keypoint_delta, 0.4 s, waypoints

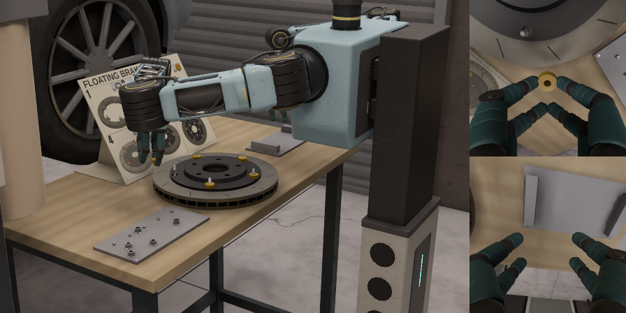R 144 578 1940, 9 99 -4, 40 0 92, 59, tips 19 -37 131, 19 38 131, -19 37 131, -19 -37 131. L -213 595 1606, -10 99 -3, 28 0 -96, 18, tips 19 17 131, 19 -18 131, -19 -7 127, -19 7 127. Base. Camera 1546, 0 35 94, 100 0 0

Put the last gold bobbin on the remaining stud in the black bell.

R500500500502500505498500496t500500500i500500500m500500500r500500500 L533499543497500514505499488t500497499i500505498m500492503r500508502 B500500500
